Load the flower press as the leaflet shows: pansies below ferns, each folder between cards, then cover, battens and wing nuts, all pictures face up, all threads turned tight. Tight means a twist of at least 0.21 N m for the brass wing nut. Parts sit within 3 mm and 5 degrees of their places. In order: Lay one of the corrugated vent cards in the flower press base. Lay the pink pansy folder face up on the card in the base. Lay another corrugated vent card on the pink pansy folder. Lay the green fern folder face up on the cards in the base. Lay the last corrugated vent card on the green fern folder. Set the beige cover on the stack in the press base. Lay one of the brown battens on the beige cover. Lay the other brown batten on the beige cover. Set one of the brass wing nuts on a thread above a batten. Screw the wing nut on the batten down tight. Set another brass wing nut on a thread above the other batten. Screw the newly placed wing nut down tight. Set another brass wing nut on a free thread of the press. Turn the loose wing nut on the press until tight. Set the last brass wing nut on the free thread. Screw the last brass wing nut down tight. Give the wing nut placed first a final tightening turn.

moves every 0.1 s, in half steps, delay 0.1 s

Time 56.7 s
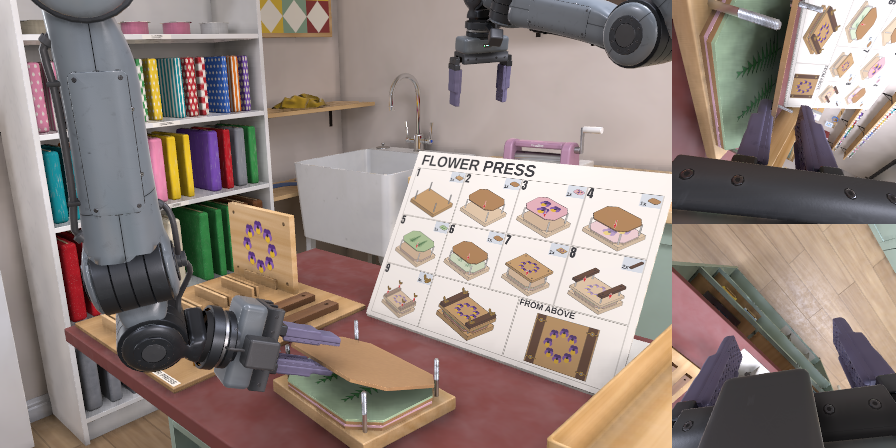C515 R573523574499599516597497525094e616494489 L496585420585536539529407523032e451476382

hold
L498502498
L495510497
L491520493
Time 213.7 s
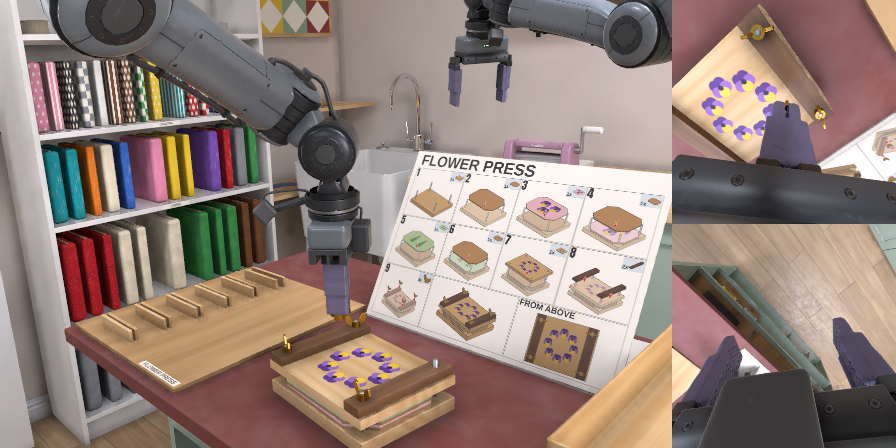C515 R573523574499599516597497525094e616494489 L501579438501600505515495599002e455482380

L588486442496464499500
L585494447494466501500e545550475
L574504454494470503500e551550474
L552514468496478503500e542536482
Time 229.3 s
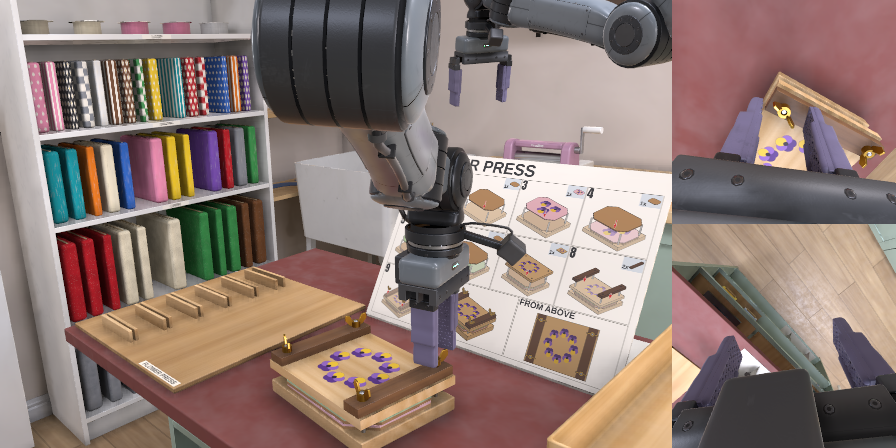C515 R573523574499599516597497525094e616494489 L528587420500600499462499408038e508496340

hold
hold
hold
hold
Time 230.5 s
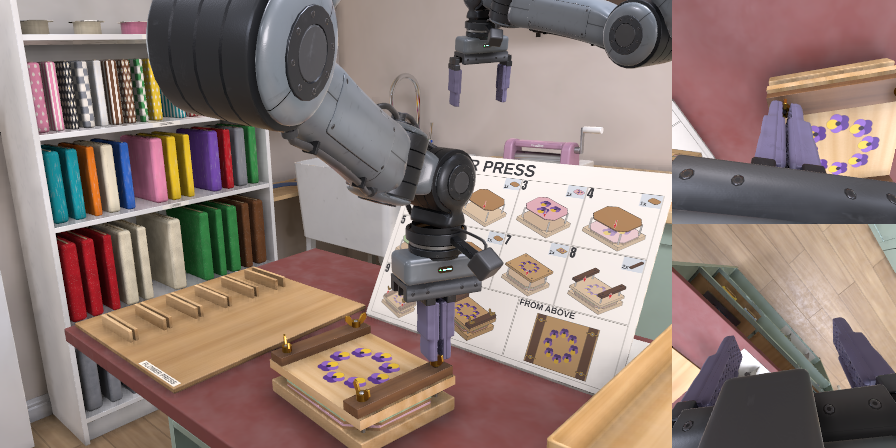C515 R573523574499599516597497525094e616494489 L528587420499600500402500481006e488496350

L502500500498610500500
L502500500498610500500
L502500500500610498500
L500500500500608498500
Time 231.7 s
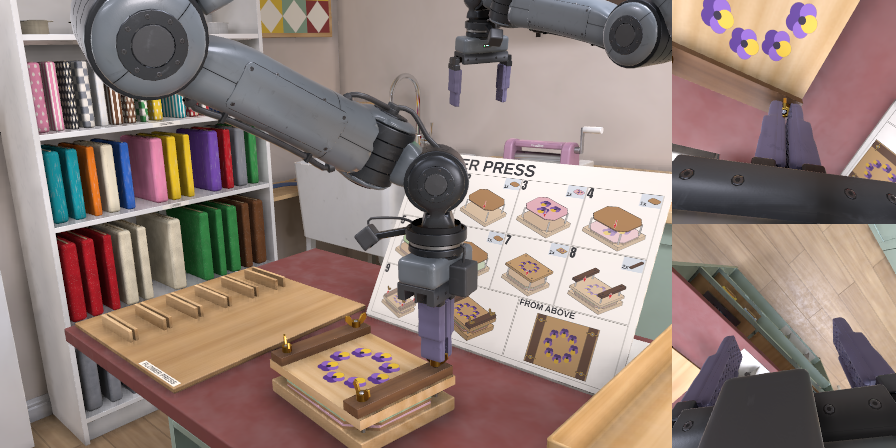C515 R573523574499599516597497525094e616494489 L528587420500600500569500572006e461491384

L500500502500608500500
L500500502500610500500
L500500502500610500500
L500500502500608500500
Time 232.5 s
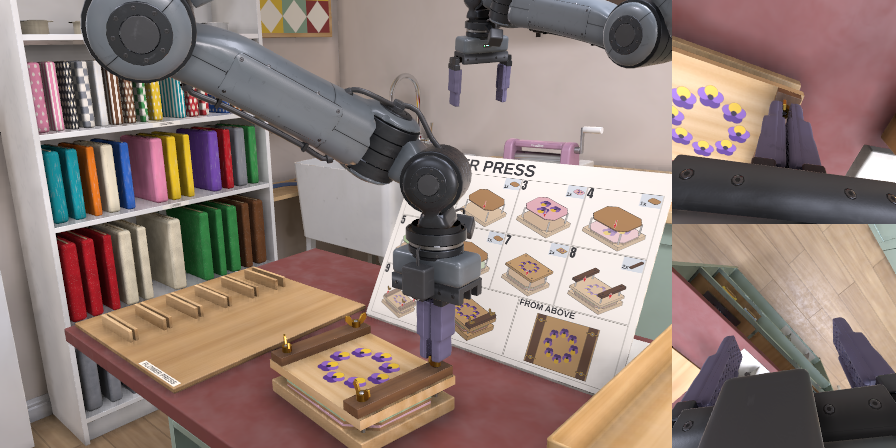C515 R573523574499599516597497525094e616494489 L528587420500600500565500424006e456488400

L500500500500602500536
L500500500500562500500
L500500500500520500500
hold
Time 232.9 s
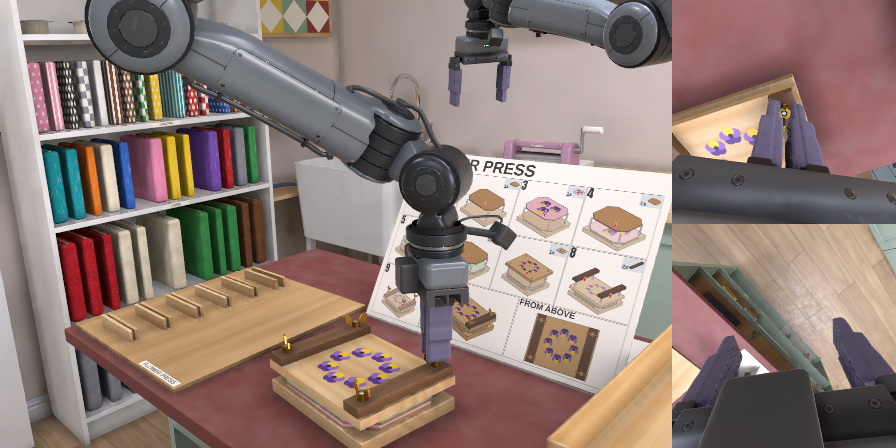C515 R573523574499599516597497525094e616494489 L528587420500600500512500401018e455486406

hold
hold
L500500500500492500500
L500500500500454500500
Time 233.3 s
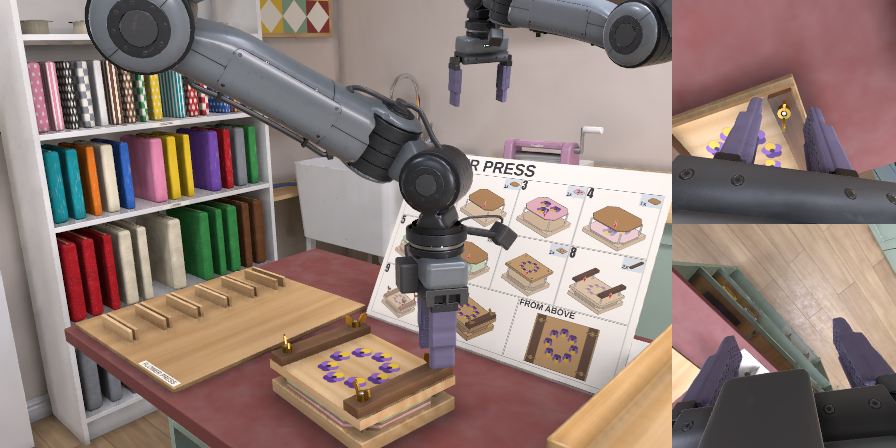C515 R573523574499599516597497525094e616494489 L528587420500600500514500401042e455486406

L500500500500412500500
L500500498500394500500
L500500500500392500500
L500500500500392500500
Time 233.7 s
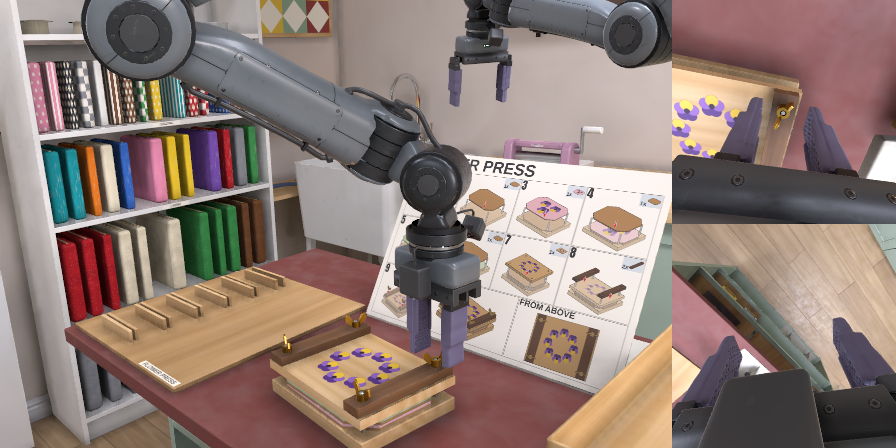C515 R573523574499599516597497525094e616494489 L528587420500600500570500429042e456487401

L500500500500392500500
L500500500500390500500
L500500502500390500500
L500500500500392500500
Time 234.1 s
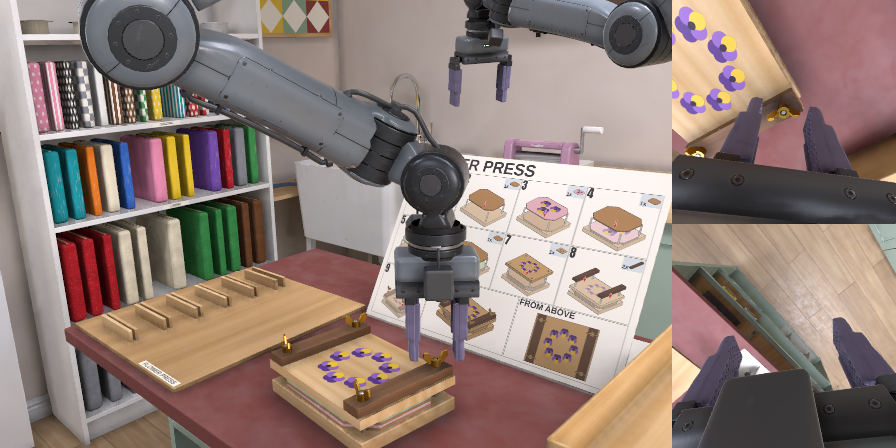C515 R573523574499599516597497525094e616494489 L528587420500600500600500505042e458489393

L500500500500392502500
L500500500500392502500
L502500502502392500500
L500500500502392500500
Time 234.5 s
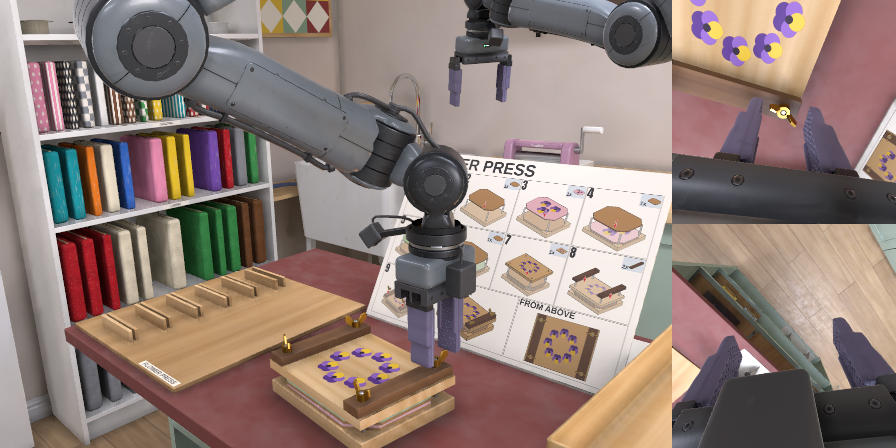C515 R573523574499599516597497525094e616494489 L528587420500600500564500577042e460491385

L500500500500390500500
L500500500500390500500
L500500500500392500500
L500500500500392500500
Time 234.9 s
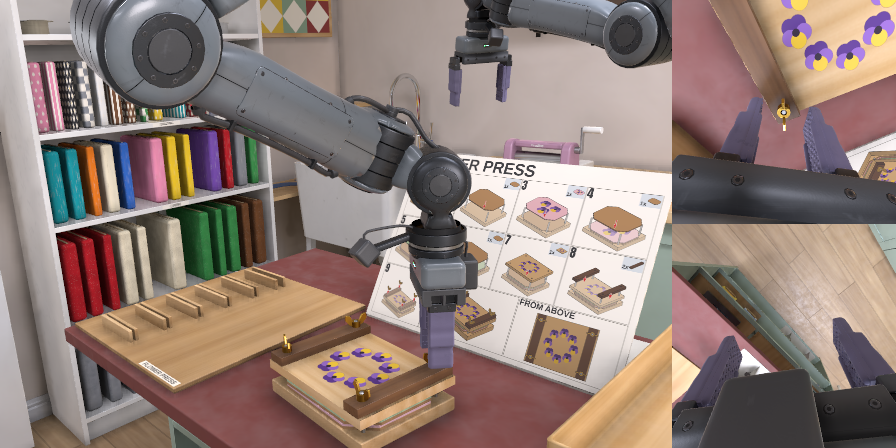C515 R573523574499599516597497525094e616494489 L528587420500600500485500599042e464492376

L500500500500392500500
L500500500500392500500
L500498502500392500500
L500500502500392500500
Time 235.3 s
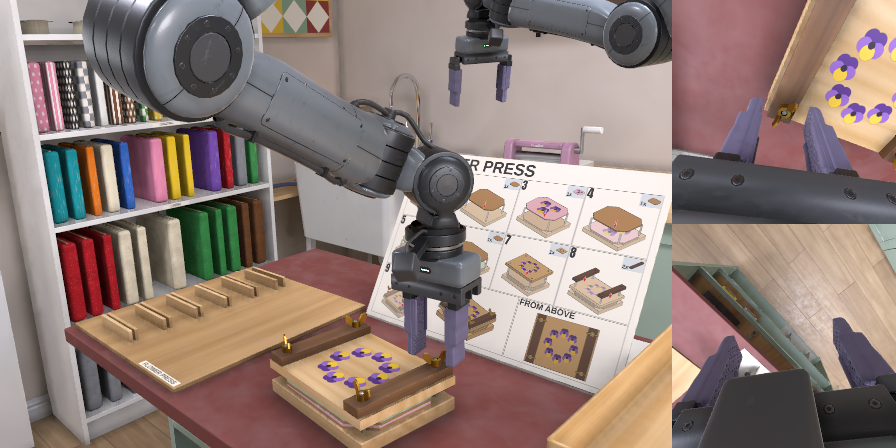C515 R573523574499599516597497525094e616494489 L528587420500600500411500547042e475495362

L502500500500390500500
L500500500500390502500
L500500500500392502500e561502450
L500500502502392500500
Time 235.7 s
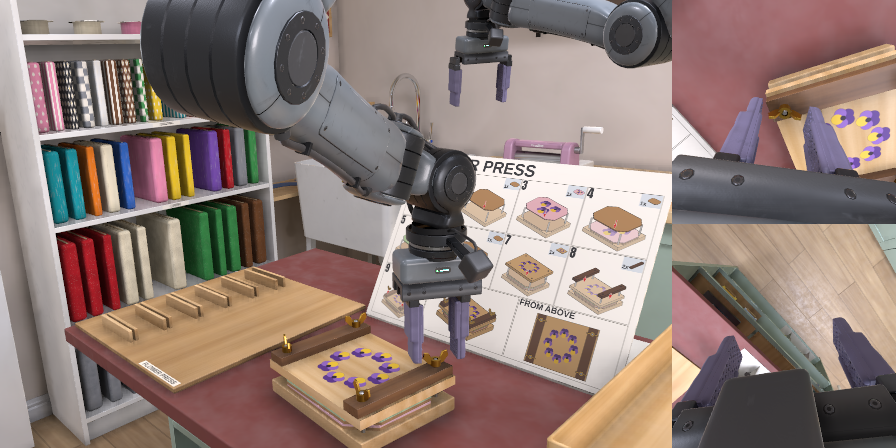C515 R573523574499599516597497525094e616494489 L528587420500600500407500465042e490496349

L498498502502392500466
L500498500500392500500
L500500502500400500500e561498477
L500500502500440502500
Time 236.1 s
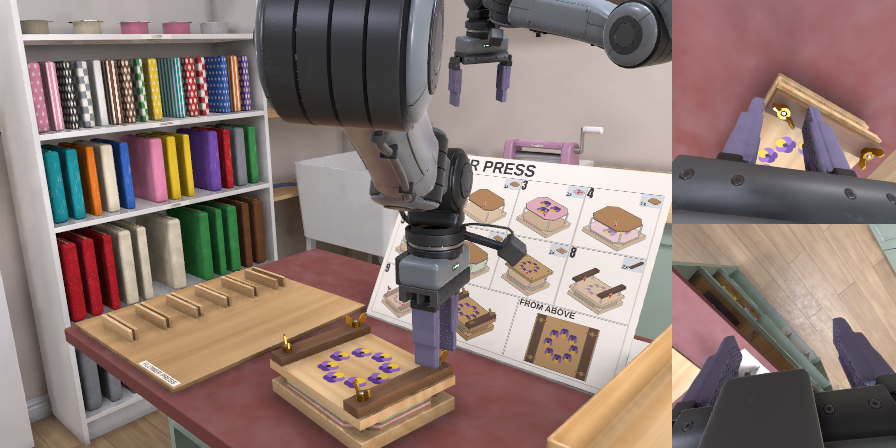C515 R573523574499599516597497525094e616494489 L528587420501600500454500411033e504496341

L498500500500482502500
L498500500
hold
hold
hold
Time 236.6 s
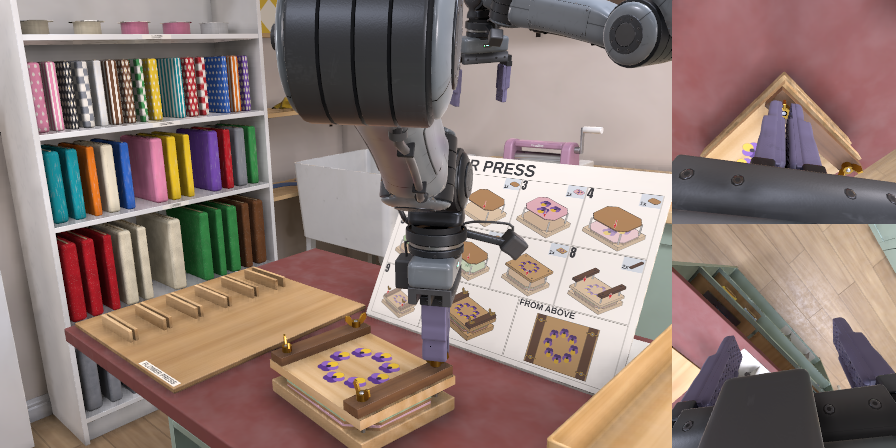C515 R573523574499599516597497525094e616493489 L528587420500600500470500405007e507496340

L500500502500546500500
L500500502500594500500
L500500502500610500497
L500500502500610500500
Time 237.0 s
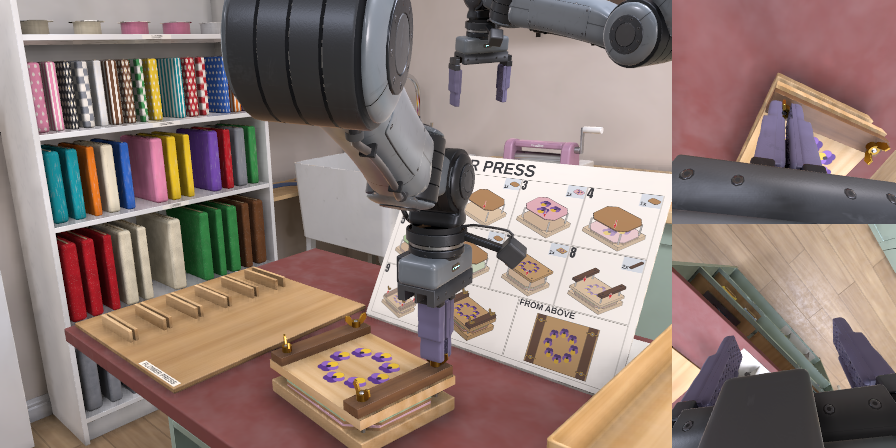C515 R573523574499599516597497525094e616493489 L528587420499600500431499427007e499496343

L502500502500610498500
L502500502500610498505
L502500502500610500500
L502500500500610500500
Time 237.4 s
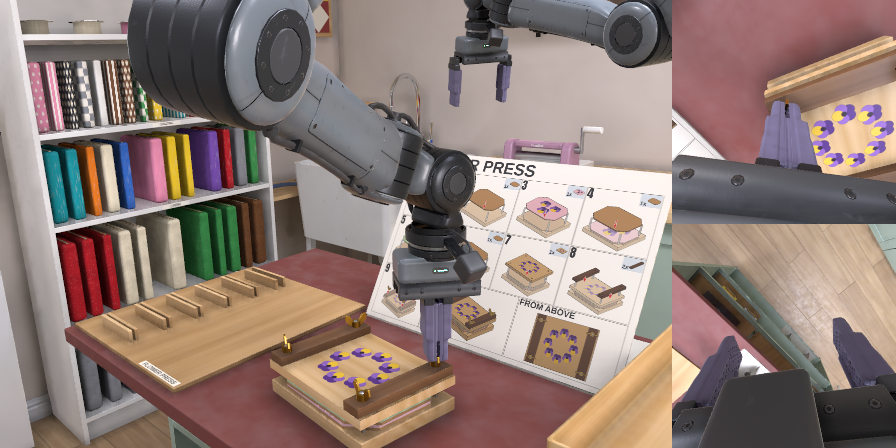C515 R573523574499599516597497525094e616493489 L528587420500600500400500502002e484496353

L502500500500610500500
L500500500500612500500
L502500500500610500500
L502500500500608500497
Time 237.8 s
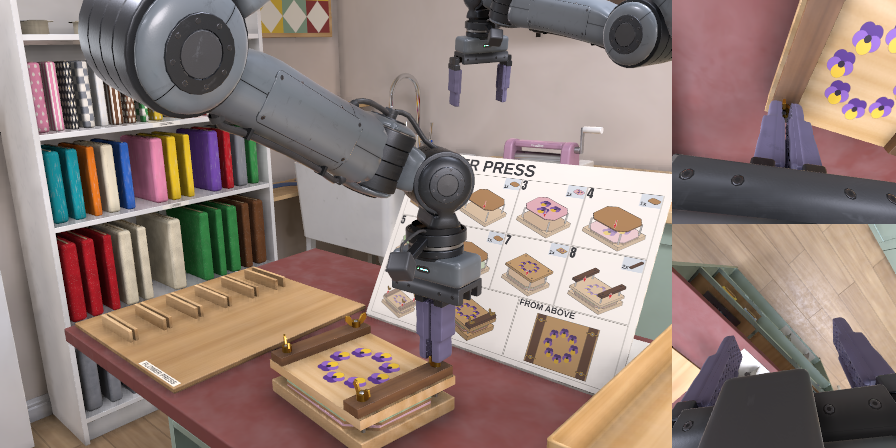C515 R573523574499599516597497525094e616493489 L528587420500600500436500576007e471494366

L502500500498608500500
L500500500498608500500
L500500500500608500500
L500500500500610500500
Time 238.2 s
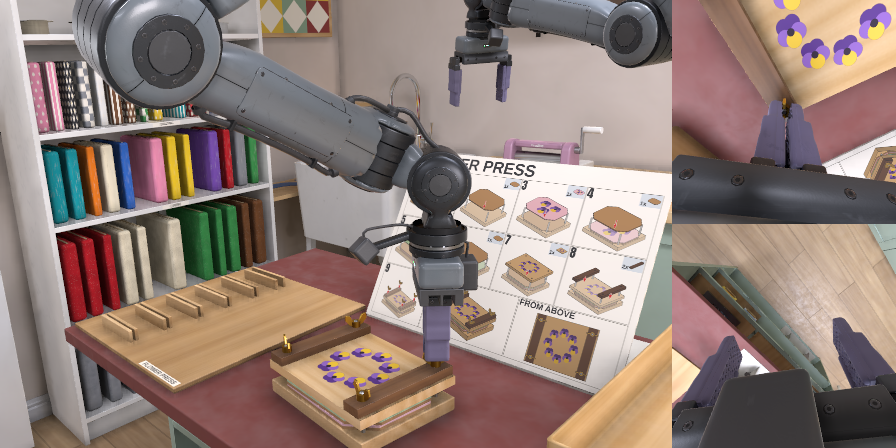C515 R573523574499599516597497525094e616493489 L528587420499600500513500599004e464493378

L500500500500610500506
L500500500500608500500
L500500500500608500500
L500500502500610500500
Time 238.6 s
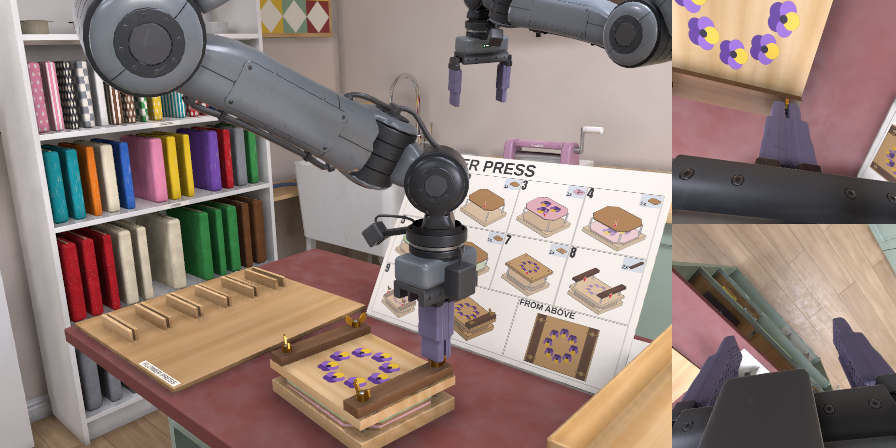C515 R573523574499599516597497525094e616493489 L528587420499600500588501548002e459490389

L500500502500610498500
L500500502500608498500
L500500500500608500500
L502500500500608500497
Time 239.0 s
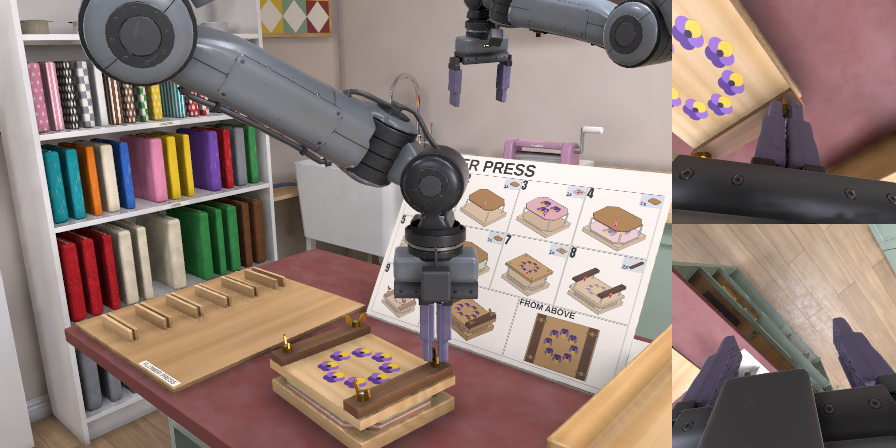C515 R573523574499599516597497525094e616493489 L528587420500600500597500477007e457488394

L502500500500610500500
L502500500500610500500
L502500500500608500509
L502500500500600500535
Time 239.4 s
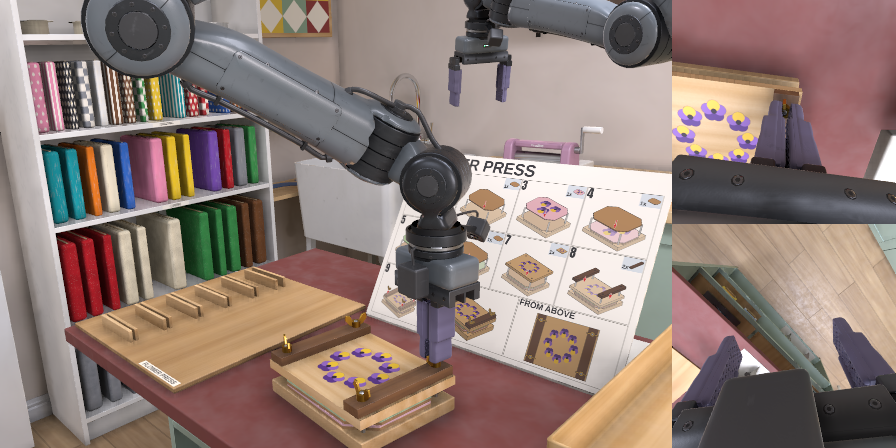C515 R573523574499599516597497525094e616493489 L528587420500600500548500412005e456487402

L500500500498562500500
L500500500498522500500
L500500500500504500500
hold
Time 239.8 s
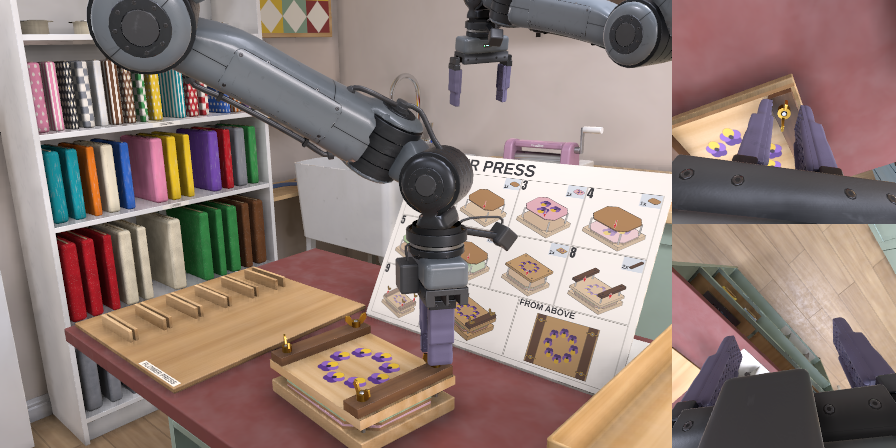C515 R573523574499599516597497525094e616493489 L528587420500600500511500401032e456486407

hold
L500500500500492500500
L500500498500454500500
L500500498500412500500
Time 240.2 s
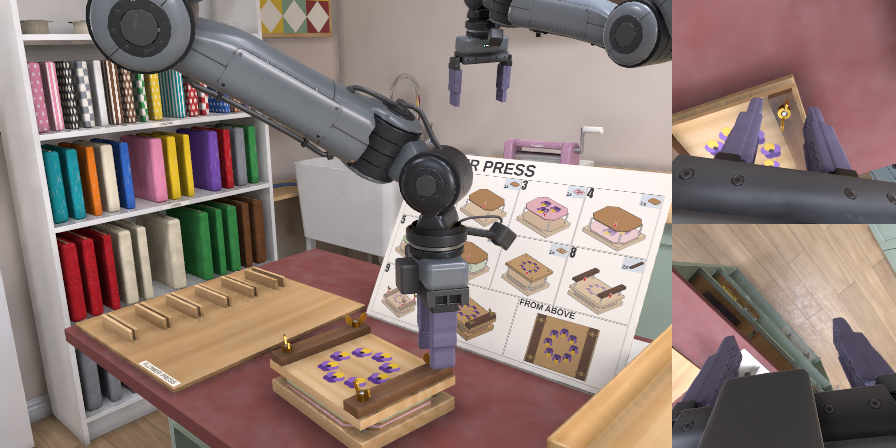C515 R573523574499599516597497525094e616493489 L528587420500600500518500402042e455486407

L500500500500394500500
L500500502500390500500
L500500500500390500500
L500500500500392500500
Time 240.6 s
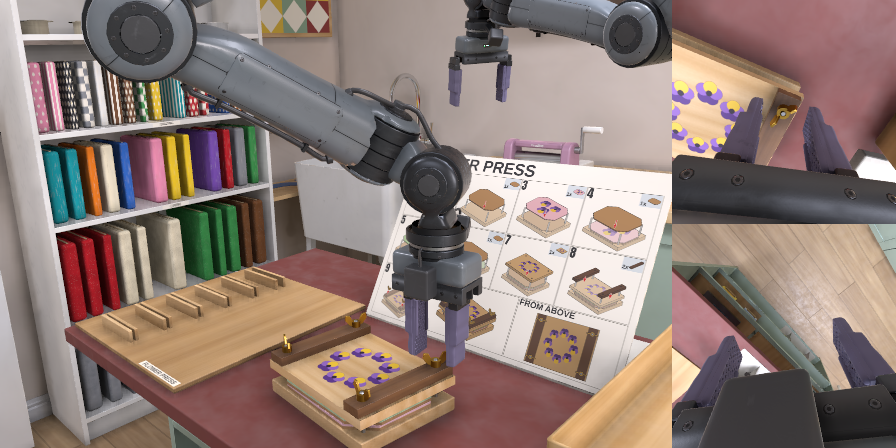C515 R573523574499599516597497525094e616493489 L528587420500600500589500454042e457488397

L500500500500392500500
L500500500500392500500
L500500500500392500500
L500500500500390502500
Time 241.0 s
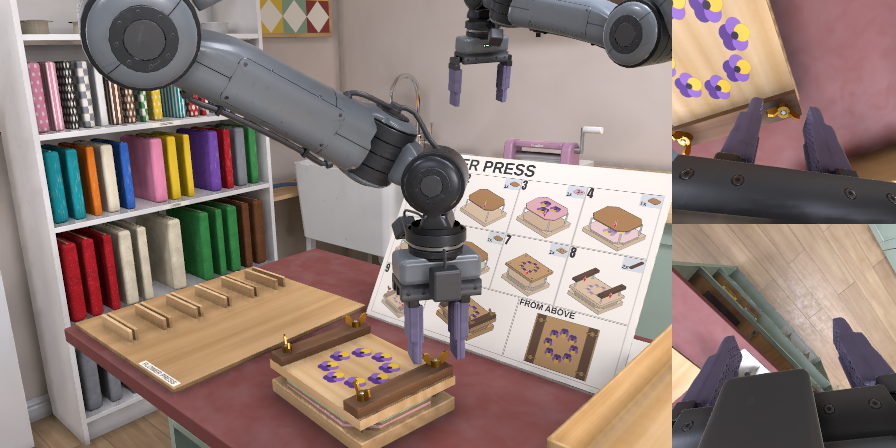C515 R573523574499599516597497525094e616493489 L528587420500600500597500524042e458489392

L500500500500390502500
L500500502502392500500
L500500502502392500500
L500500500500392500500
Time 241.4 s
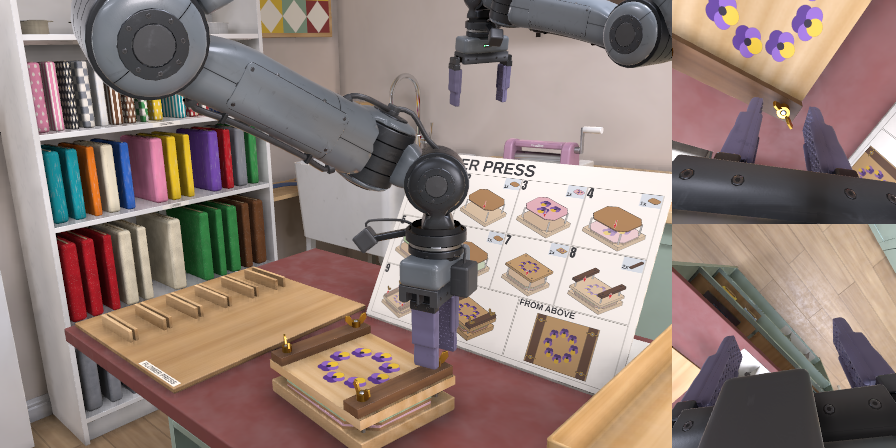C515 R573523574499599516597497525094e616493489 L528588420500600500547500588042e461491384

L500500500500390500500
L500500500500390500500
L502500500500392500500
L500500500500392500500
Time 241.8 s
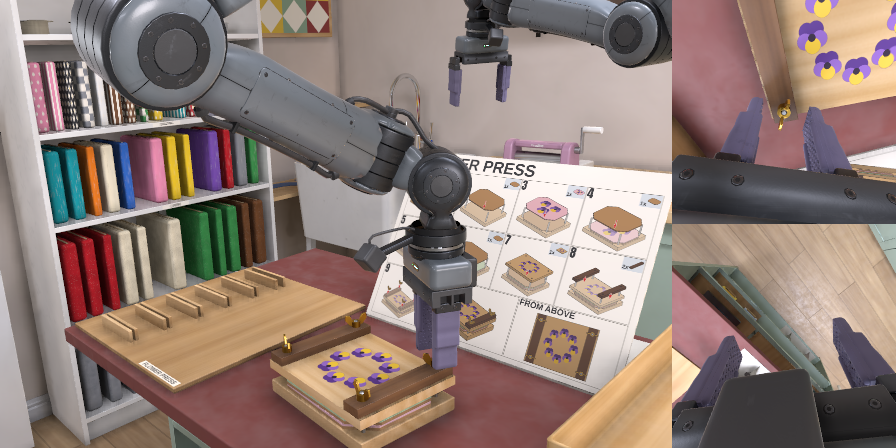C515 R573523574499599516597497525094e616493489 L528588420500600500465500594042e465493374

L500500500500392500500
L500500500500392500500
L500500502500392500500e546508446
L500500502500392500500
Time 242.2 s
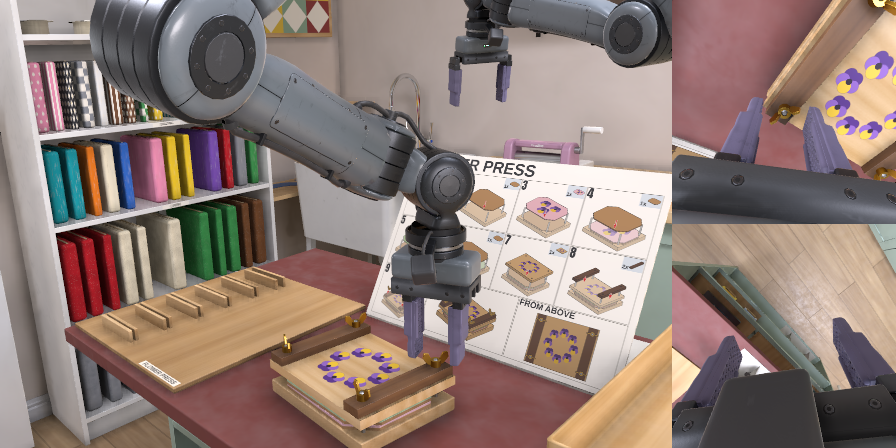C515 R573523574499599516597497525094e616493489 L528588420500600500407500537042e474495362

L500498502500392500500
L502498500500392502500
L500500500500392502500
L498500500500392500466
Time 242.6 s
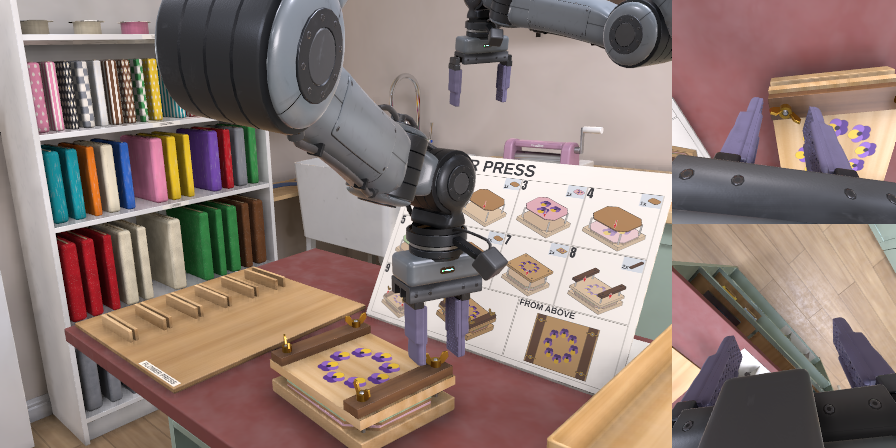C515 R573523574499599516597497525094e616493489 L528587420500600500411500455042e489496350

L500500500502392500500
L500500502502400502500e551498476
L498500502500440502500
L498500502500480500500
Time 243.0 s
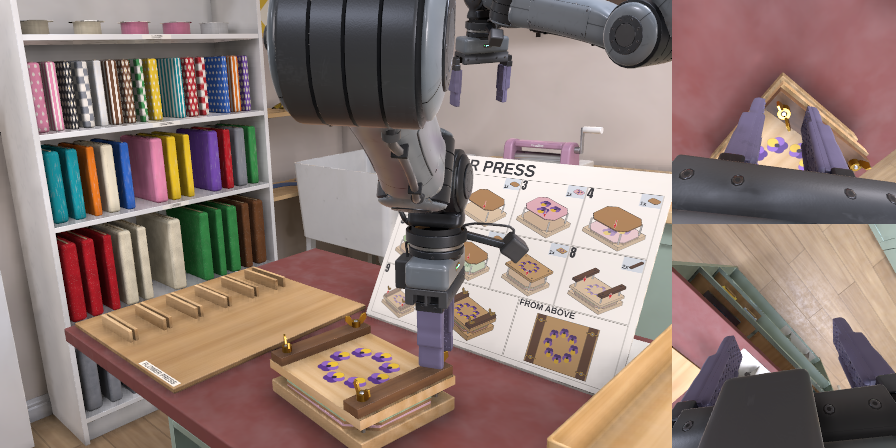C515 R573523574499599516597497525094e616494489 L528588420500600500469500405023e507496340

hold
hold
hold
hold
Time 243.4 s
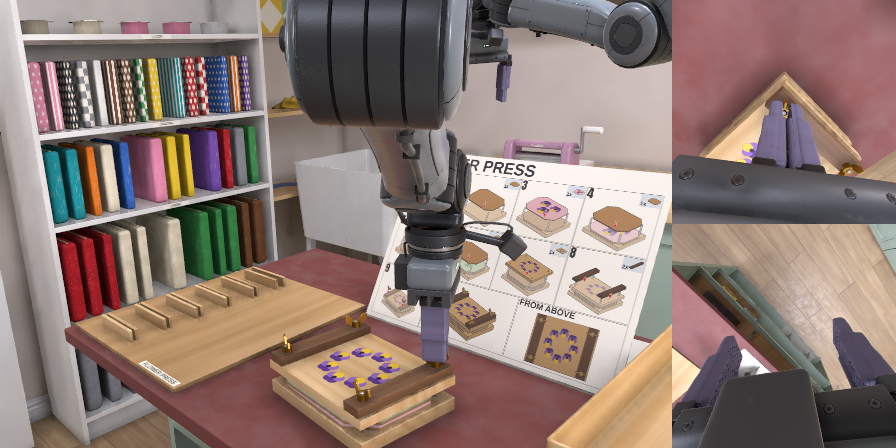C515 R573523574499599516597497525094e616494489 L528588420500600500470500405006e508496340

L502500500500544500500e458500514
L502500500500586500500
L498500502500598500500
L500500502500600500500
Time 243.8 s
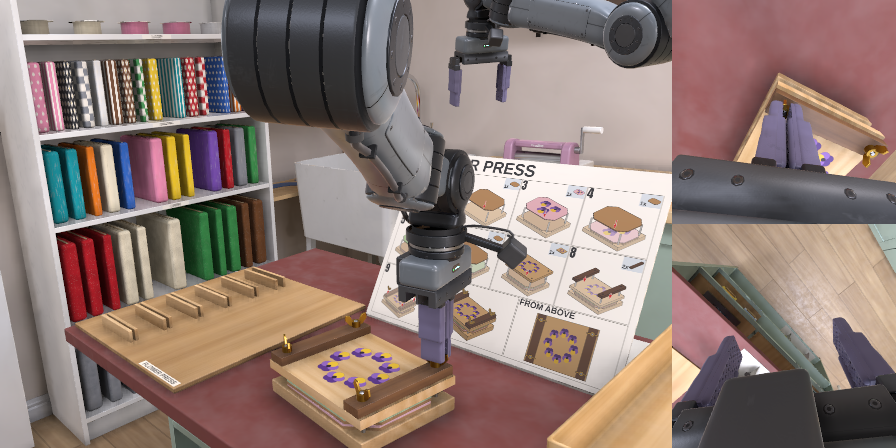C515 R573523574499599516597497525094e616494489 L528588420500600500435500424006e500496343

L500500502500600500500
L502500502500600498500
L502500500500602498500e433496555
L502500500500602500500
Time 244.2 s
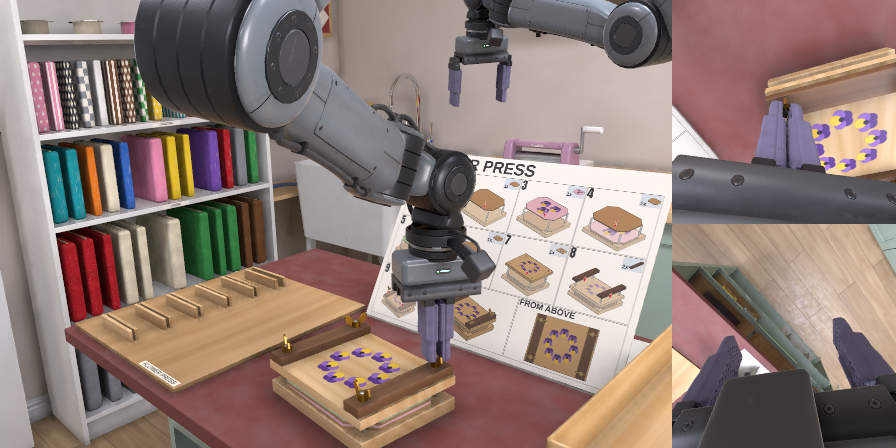C515 R573523574499599516597497525094e616494489 L528588420500600500400500490006e485496352

L500500500500600500500
L502500500500598500500
L502500500500598500500
L500500500498598500500
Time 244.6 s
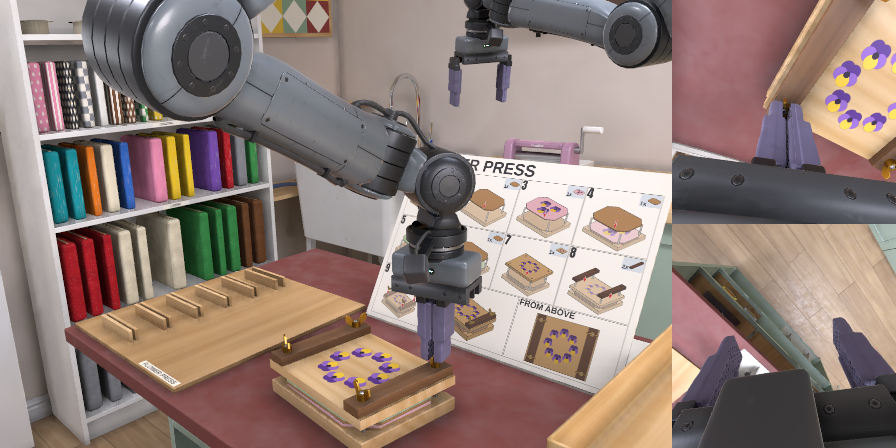C515 R573523574499599516597497525094e616494489 L528588420500600500422499562006e472494365

L500500498498598500500
L500500500500600500500
L500500500500600500500
L500500500500598500500
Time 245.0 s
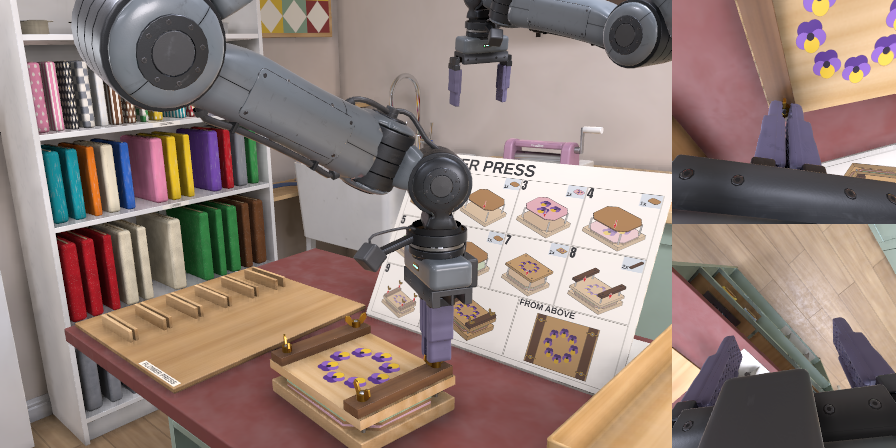C515 R573523574499599516597497525094e616494489 L528588420500600500495500600007e464493378

L500500500500598500500
L500500500500600500500
L500500500500600500500
L500500500500592500500
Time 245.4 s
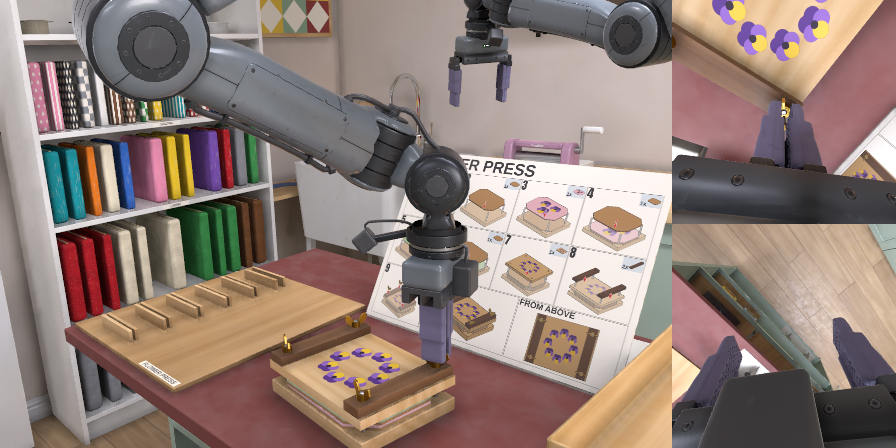C515 R573523574499599516597497525094e616494489 L528588420500600500558500582008e461491384

L500500500500558500500
L500500502500522500500
hold
hold
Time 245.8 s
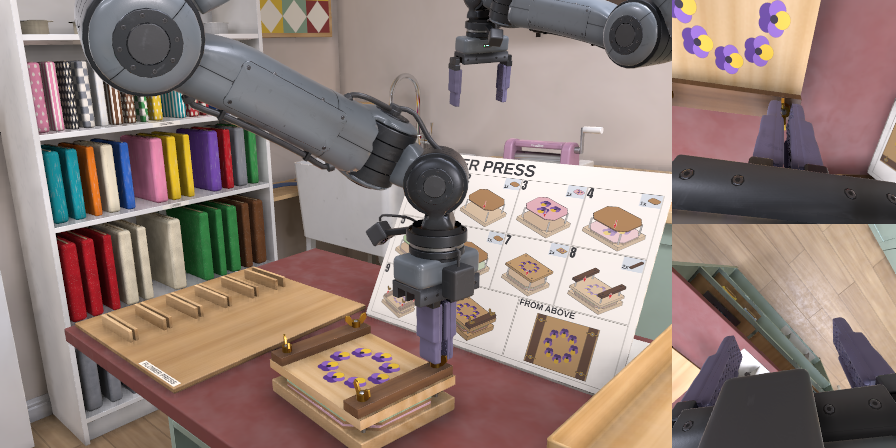C515 R573523574499599516597497525094e616494489 L528588420500600500582500557009e459490388

L500500502500526500500
L500500502500548500500
L500500502500538500500
hold
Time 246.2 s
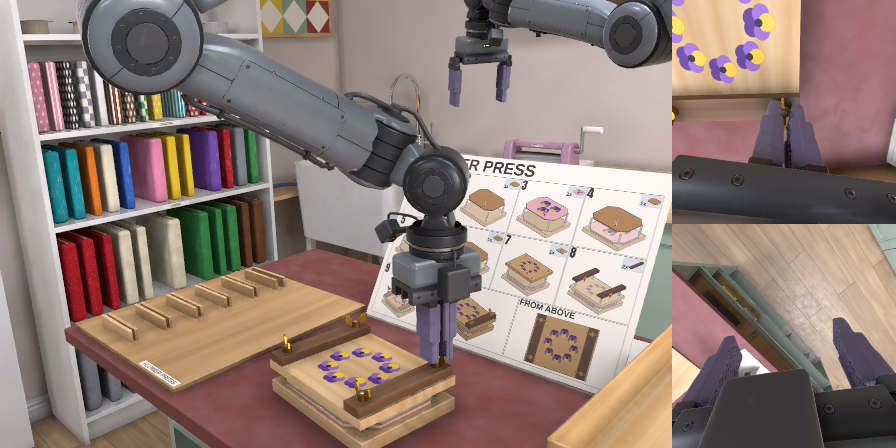C515 R573523574499599516597497525094e616494489 L528588420500600500592501539009e459490390

hold
L500500502500502500521
hold
hold
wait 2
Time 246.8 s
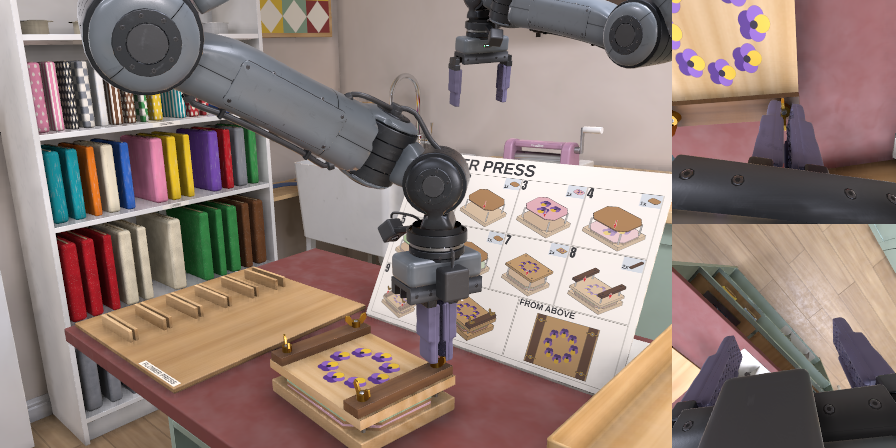C515 R573523574499599516597497525094e616494489 L528588420500600500593501537011e459490390

hold
L500496498500500500512
L498480500500496500500
L495464505500490500500
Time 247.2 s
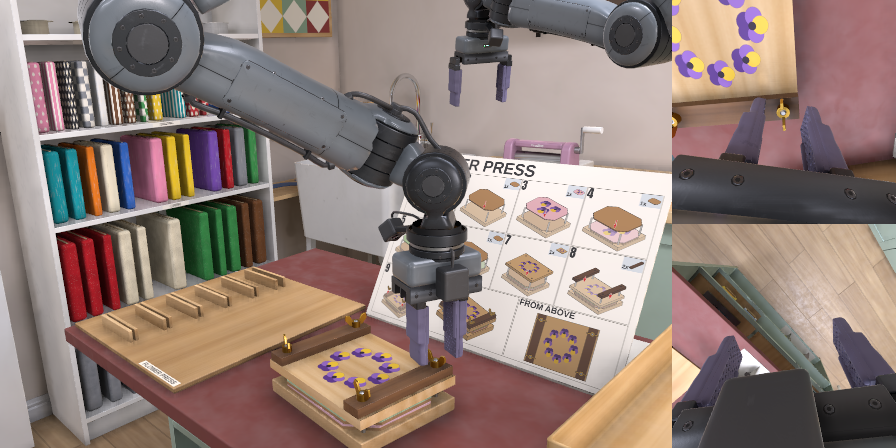C515 R573523574499599516597497525094e616494489 L528587420500600500593501536042e459490390

L485468519500474500500
L473482534500458500500
L463492548500446500500
L458498557502440502500
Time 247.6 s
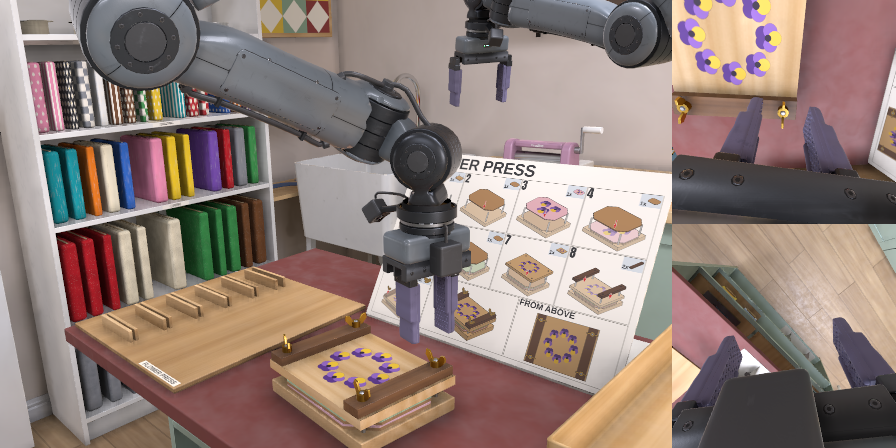C515 R573523574499599516597497525094e616494489 L525581424500600500584500554042e458489390

L458498559502436502500
L460496557502436500500
L463496552502436500500
L467496549502436500500
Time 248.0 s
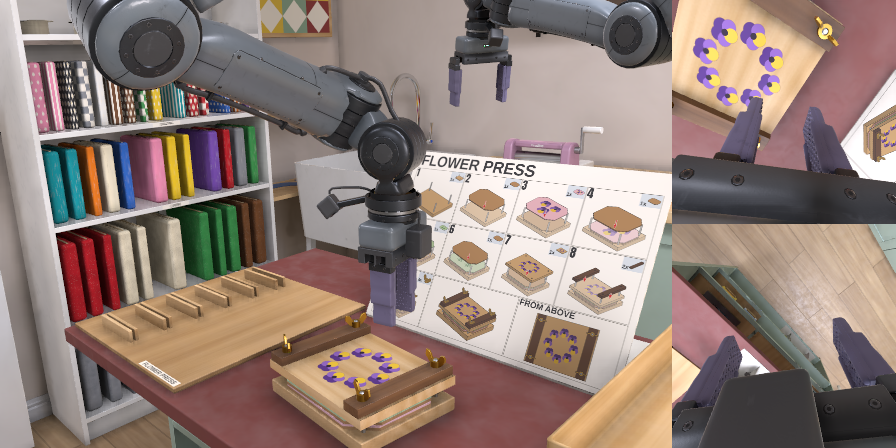C515 R573523574499599516597497525094e616494489 L515580437499600501550499587042e457488392

L470498545502436498500
L471500539500438498500
L474506530500444498500
L480510525500448500500
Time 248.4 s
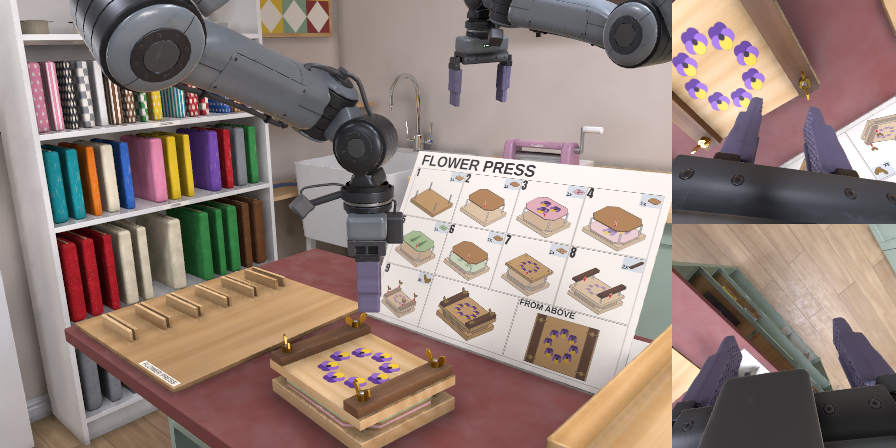C515 R573523574499599516597497525094e616494489 L508580447500600502504498600042e458489394

L484516515498456500500
L488518512498466500500
L491520505498476500500
L496518503500484500500
